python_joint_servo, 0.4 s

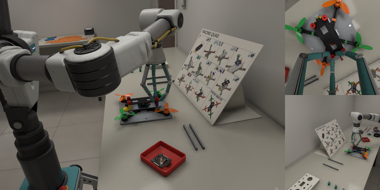R joints 103 37 -82 92 -88 99 -155, 580 -110 58, 0 0 -100, 87 49 0, 21, tips 0 -17 199, 15 9 199, -15 8 200. Torso joints 213. Base. Camera 468 -860 428, 7 90 -42, 99 -11 -8
arm.servo_j([1.790, 0.654, -1.435, 1.600, -1.544, 1.729, -2.709])
arm.gripper.move(0.021)
arm.move_thumb(0.000, -0.017, 0.199)
arm.move_index(0.015, 0.009, 0.199)
arm.move_middle(-0.015, 0.008, 0.200)
torso.move(0.213)
base.move(0.000, 0.000, 0.000)

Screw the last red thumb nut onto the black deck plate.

arm.servo_j([1.790, 0.654, -1.435, 1.600, -1.544, 1.729, -2.706])
arm.gripper.move(0.010)
arm.move_thumb(0.000, -0.011, 0.199)
arm.move_index(0.011, 0.007, 0.199)
arm.move_middle(-0.009, 0.005, 0.200)
